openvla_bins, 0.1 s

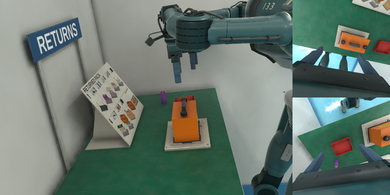R 227 -156 1456, 15 95 26, -23 29 -93, 110. L 114 -82 1098, 15 93 33, 11 -35 93, 110. Base. Camera 593, -15 -93 -34

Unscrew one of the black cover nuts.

126 132 124 130 149 132 255 128 128 128 128 128 128 255 128 128 128
